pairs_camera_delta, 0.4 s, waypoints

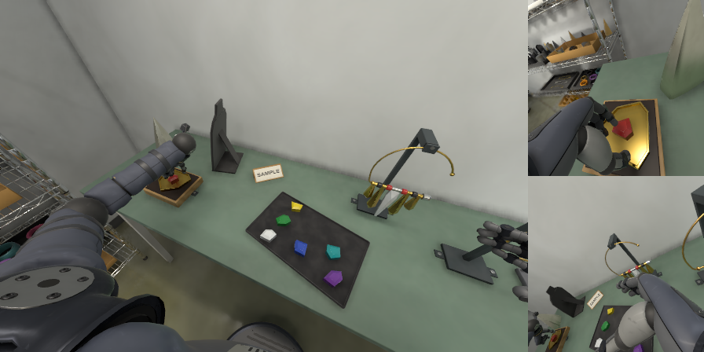R 354 117 255, -83 -14 54, 54 -46 70, 96, tips 15 -12 123, 21 106 124, 4 106 125, -13 107 122, -28 104 102. L -374 -18 749, -3 48 87, 100 -6 7, 28, tips 15 -17 124, 15 -77 126, 6 -43 74, -10 -40 66, -22 -39 60. Base. Camera 618, 0 -71 -70

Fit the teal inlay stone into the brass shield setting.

R: position x=+1 y=+0 z=+0 thumb thumb_x=+0 thumb_y=+0 thumb_z=+0 | L: position x=+141 y=+28 z=-31 rotation rx=+3.1 ry=+16.4 rz=+15.2 thumb thumb_x=+0 thumb_y=+1 thumb_z=+0 index index_x=+0 index_y=+0 index_z=+0 middle middle_x=+0 middle_y=+0 middle_z=+0 ring ring_x=+0 ring_y=+0 ring_z=+0 little little_x=+0 little_y=+0 little_z=+0
